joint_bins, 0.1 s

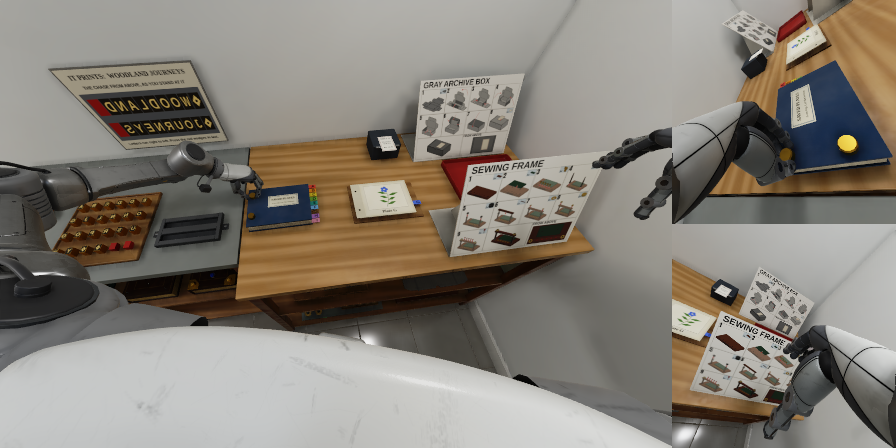R joints 6 136 -28 134 73 -18 60, 488 -465 1254, 0 0 -100, 100 0 0, 104, tips 9 -10 133, 25 112 135, 7 113 135, -11 113 131. L joints 39 72 -70 76 -51 34 109, 597 400 933, 0 0 -100, -63 78 0, 16, tips 16 -34 134, 26 -66 135, 7 -68 135, -11 -47 60. Torso joints 880. Base. Head 9 57. Camera 123 11 1565, 53 9 -84, 16 -99 0

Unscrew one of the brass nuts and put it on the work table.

128 128 128 128 128 128 128 255 128 128 128 128 128 128 128 128 128 128 128 128 128 127 129 126 130 133 121 41 128 128 128 128 128 128 128 128 128 128 128 128 128 128 128 128 128 128
